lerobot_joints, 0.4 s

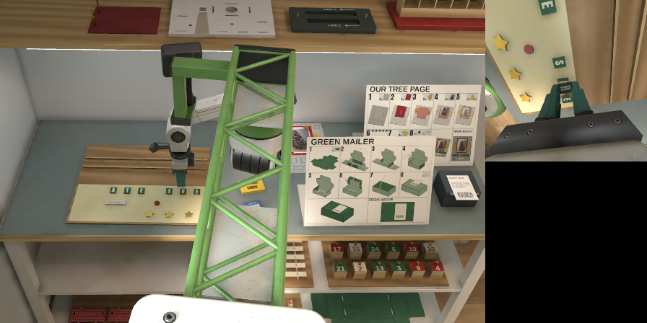R joints 12 78 -114 104 -108 70 1, 622 258 862, 0 0 -100, 99 11 0, 25. Torso joints 496. Base. Camera -677 -32 2225, 72 5 -69, 10 -99 3
{"j1.pos": 12.3, "j2.pos": 78.3, "j3.pos": -113.7, "j4.pos": 103.9, "j5.pos": -108.0, "j6.pos": 70.3, "j7.pos": 0.6, "grip.pos": 27, "t1.pos": 495.7, "forward.pos": 0.0, "left.pos": 0.0, "turn_left.pos": 0.0}

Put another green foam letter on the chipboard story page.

{"j1.pos": 18.8, "j2.pos": 80.1, "j3.pos": -116.1, "j4.pos": 108.3, "j5.pos": -108.7, "j6.pos": 68.8, "j7.pos": -1.8, "grip.pos": 21, "t1.pos": 495.7, "forward.pos": 0.0, "left.pos": -0.1, "turn_left.pos": 0.0}
